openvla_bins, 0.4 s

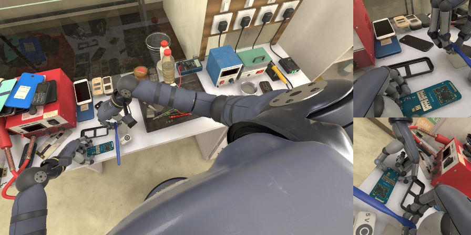R -251 30 675, -1 48 88, -97 19 -12, 8, tips 16 34 124, 24 57 125, 7 57 125, -10 43 56, -22 41 51. L -338 139 677, 45 29 85, 30 85 -44, 22, tips 17 -21 107, 17 -71 108, 6 -46 62, -10 -43 56, -22 -42 51. Base. Head -35 62. Camera 661, 0 -46 -89

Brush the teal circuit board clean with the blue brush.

156 69 163 133 121 122 0 128 128 128 128 128 128 128 128 128 128 128 128 128 128 128 128 128 128 128 128 128 20 128 128 128 128 128 128 128 128 128 128 128 128 128 128 128 128 128 128 128 128
